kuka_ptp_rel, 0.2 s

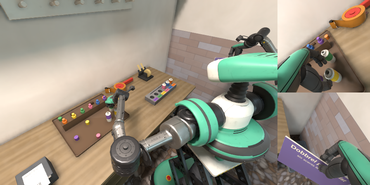R joints 130 87 -73 117 -95 106 -136, 395 -394 342, 0 0 -100, 94 -33 0, 0, tips 15 39 124, 23 52 126, 5 52 125, -10 43 56, -22 42 51. L joints 86 106 -79 123 63 -60 55, 435 475 95, 4 -3 -100, -88 -48 -2, 45, tips 15 -17 124, 24 -77 125, 7 -78 125, -10 -40 66, -21 -40 59. Torso joints 212. Base. Camera -176 538 717, 72 -27 -63, -34 -94 2

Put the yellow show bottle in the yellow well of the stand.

L: PTP_REL {A1 -1.03, A2 0.07, A3 -1.23, A4 0.14, A5 -1.59, A6 1.75, A7 1.23}
L: GRIP(39.6)
L: SET_thumb({thumb_x 0.4, thumb_y -6.8, thumb_z -1.0})
L: SET_index({index_x -0.6, index_y 3.0, index_z -1.0})
L: SET_middle({middle_x 0.0, middle_y 2.6, middle_z -1.0})
